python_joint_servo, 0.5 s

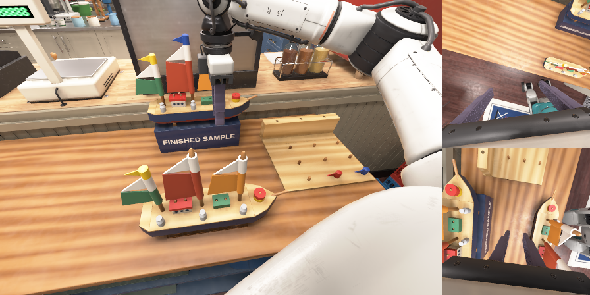R joints 106 45 -92 87 -79 100 -24, 503 -264 259, -1 1 -100, -92 40 1, 36. L joints 151 31 -123 64 134 -115 29, 433 270 516, 0 0 -100, 0 -100 0, 128. Torso joints 364. Base. Head -32 44. Camera 139 -44 547, 61 -38 -69, -53 -85 0
right.servo_j([1.855, 0.793, -1.612, 1.513, -1.371, 1.744, -0.425])
right.gripper.move(0.036)
left.servo_j([2.632, 0.534, -2.139, 1.119, 2.341, -2.014, 0.499])
left.gripper.move(0.128)
torso.move(0.364)
base.move(0.000, 0.000, 0.000)
head.move(-0.563, 0.768)

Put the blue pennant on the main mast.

right.servo_j([1.823, 0.974, -1.677, 1.399, -1.448, 1.699, -0.733])
left.servo_j([2.633, 0.532, -2.139, 1.115, 2.340, -2.016, 0.498])
head.move(-0.560, 0.766)
